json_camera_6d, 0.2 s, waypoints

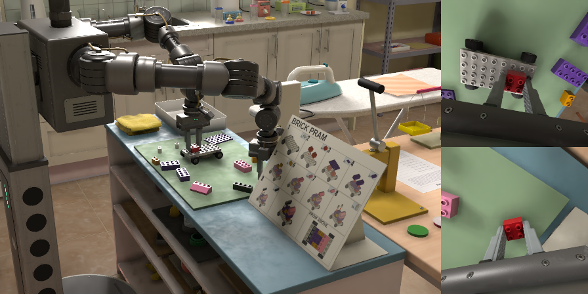R 149 98 1905, 0 93 38, 93 14 -34, 30. L -96 -4 2074, 0 93 38, -85 20 -48, 30. Base. Camera 842, 0 -93 -38
{"right": {"position": [0.149, 0.098, 1.905], "rotation": [0.369, -0.349, 0.861, 0.929, 0.138, -0.343], "gripper": 0.030}, "left": {"position": [-0.096, -0.004, 2.074], "rotation": [0.520, 0.322, -0.791, -0.854, 0.196, -0.482], "gripper": 0.030}, "base": [0.000, 0.000, 0.000]}

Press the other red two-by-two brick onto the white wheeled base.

{"right": {"position": [0.149, 0.097, 1.905], "rotation": [0.371, -0.353, 0.859, 0.929, 0.134, -0.346], "gripper": 0.018}, "left": {"position": [-0.095, -0.007, 2.074], "rotation": [0.532, 0.317, -0.785, -0.847, 0.197, -0.494], "gripper": 0.076}, "base": [0.000, 0.000, -0.001]}
